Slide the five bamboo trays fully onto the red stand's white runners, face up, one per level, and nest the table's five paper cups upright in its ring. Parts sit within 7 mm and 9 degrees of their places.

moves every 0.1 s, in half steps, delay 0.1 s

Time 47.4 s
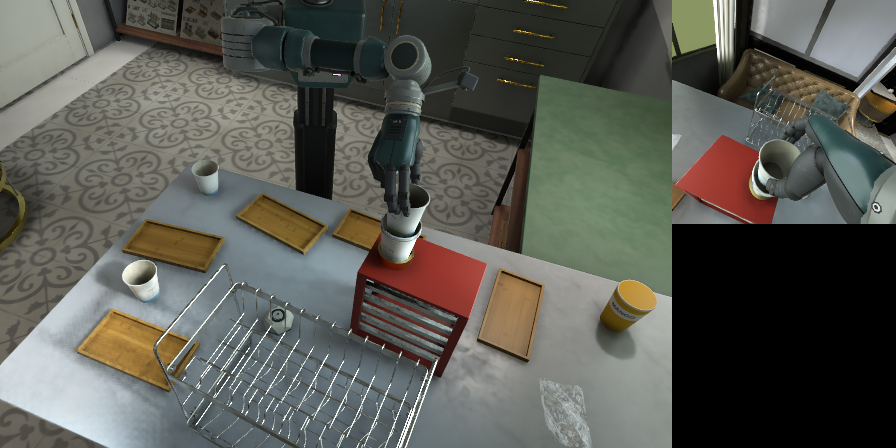C547 R537636395524596483456495410059t515510624i523584625m506583625r490542558l478541553e462601464

R500560503
R500550503
R500534503
R502516504
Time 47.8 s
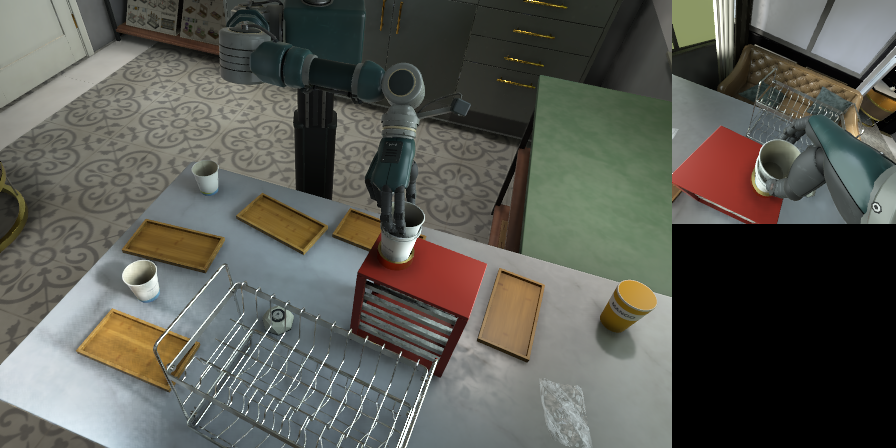C547 R537647395524595483456495410059t515510624i523584625m506583625r490542558l478541553e460606462

R502506504
Rt499506500i500496500m500499501
hold
hold
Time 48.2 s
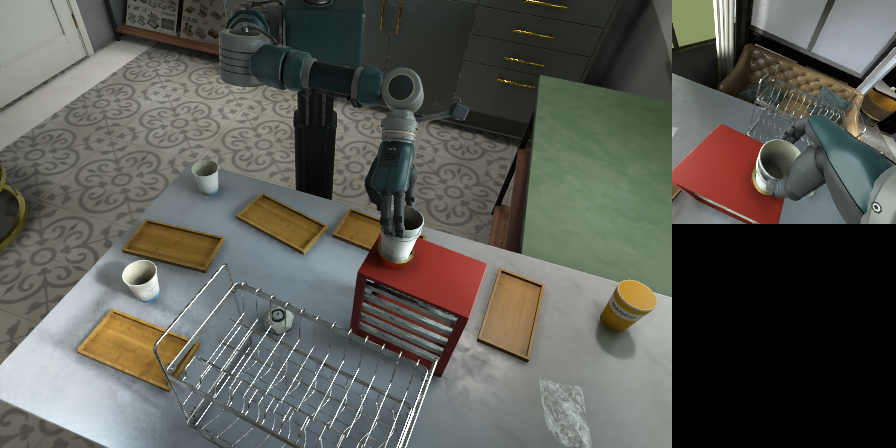C547 R537649395524595483456495410059t515510624i524584625m506583625r490542558l478541553e460607462

Rt500503500i500498500m500499500
Rt501500500i499500500m500500499
Rt501499500i500501500m500501499
Rt501498500i500502500m500502499
Rt500498500i500502500m500503500
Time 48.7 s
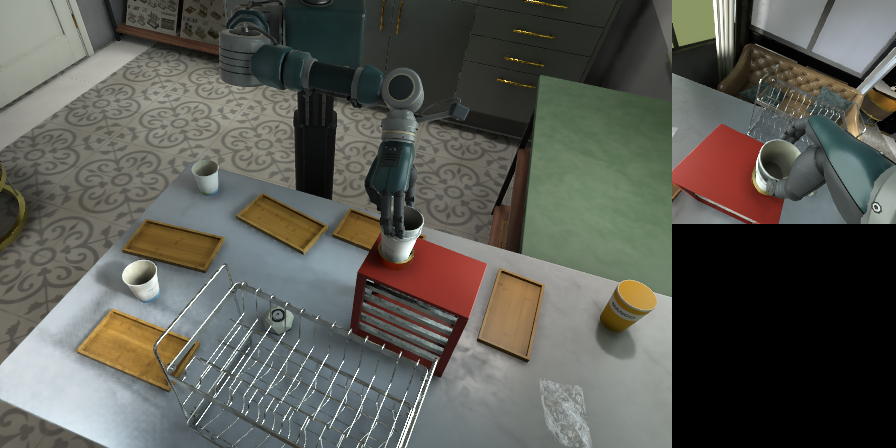C547 R537649395524595483456495410061t515509624i523585625m506584625r490542558l478541553e460607462

Rt500497500i500503500m500503500
Rt500491500i500508500m500509500r500499502l500499502
Rt500486499i500510500m500511500r500499505l500498503
Rt500490500r500499504l500499502
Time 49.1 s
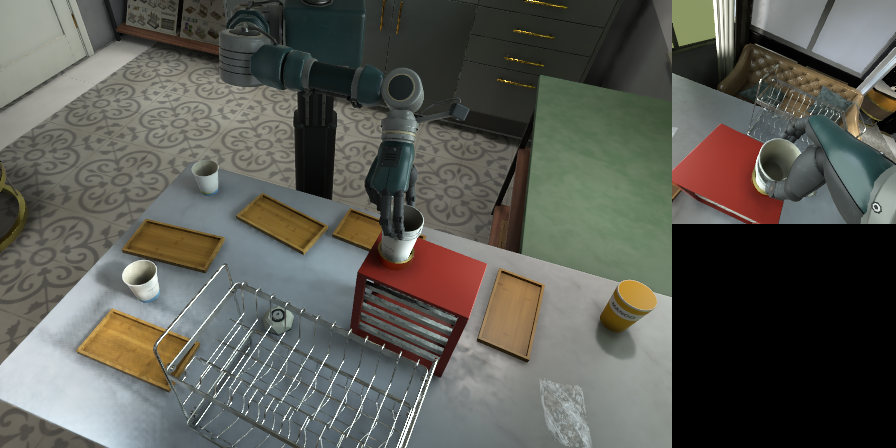C547 R537649395524596483456495410069t515505624i524589626m506588625r490542558l478541553e460607462

Rt500496500r500500504l500500502
Rr500500502l500500502
Rr500500502
R502496501505500507500t500501500r500500502l500500502
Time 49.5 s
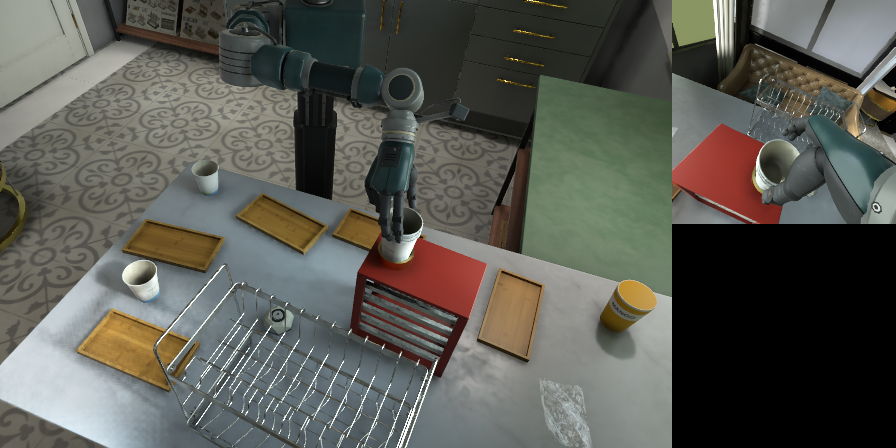C547 R537649395524595483456495410086t515496624i524597626m506597625r490541564l478540557e460607462

R504492498513500519500
R508490499514500523500
Rr500499501l501500501
hold
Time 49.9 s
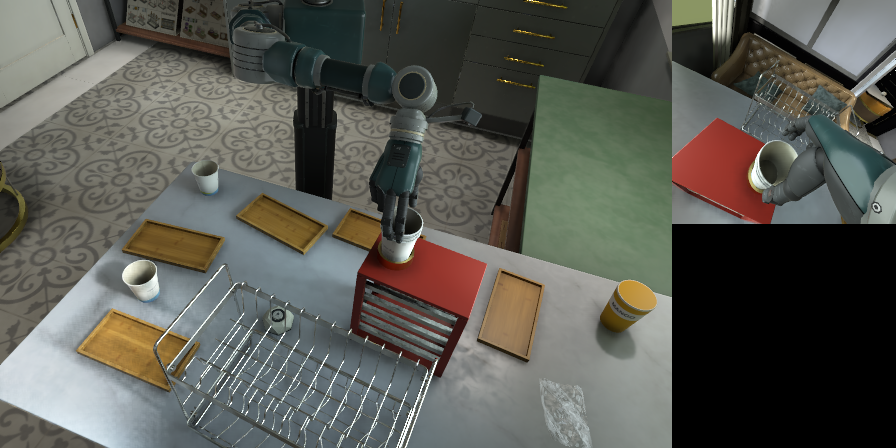C547 R538648395514599490456497410085t515497624i523597626m506597625r490541565l478540558e467606463

hold
Rl500499501
hold
hold
